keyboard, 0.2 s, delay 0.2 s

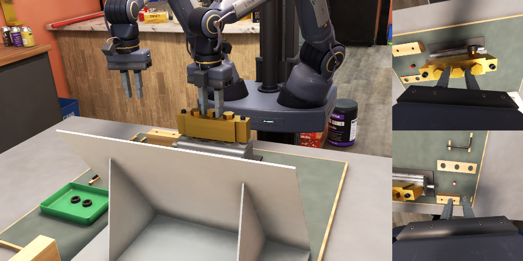R -199 342 1046, 0 100 0, -96 0 28, 22. L 12 374 954, 0 100 0, 78 0 -63, 35. Base. Camera 542, -3 41 91, 100 8 0

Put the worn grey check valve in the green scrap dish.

L> e24
